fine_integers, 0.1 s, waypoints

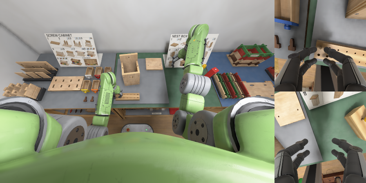R 584 -327 213, 0 1 -100, -25 -97 -1, 64, tips 18 -40 146, 18 40 146, -18 40 146, -18 -39 146. L 387 171 69, 0 0 -100, 18 -98 0, 17, tips 18 17 146, 18 -17 146, -18 -17 147, -18 17 147. Base. Head 0 65. Camera 94 -1 780, 42 0 -91, 0 -100 0
58446,-32706,21290,-31099,3926,57,6405,1818,-4040,14615,1842,3965,14639,-1842,4049,14648,-1842,-3939,14636,38741,17136,6864,-31268,-2858,-34,1739,1847,1658,14635,1842,-1681,14642,-1842,-1668,14661,-1842,1670,14688,0,0,0,-6,11355

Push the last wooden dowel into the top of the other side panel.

58457,-32772,21277,-31035,4112,38,6416,1866,-4069,14655,1842,3974,14636,-1842,4075,14647,-1842,-3971,14639,38741,17097,6117,-31228,-2880,-68,1653,1848,1570,14565,1842,-1765,14644,-1842,-1663,14661,-1842,1681,14684,11,22,2,66,11324
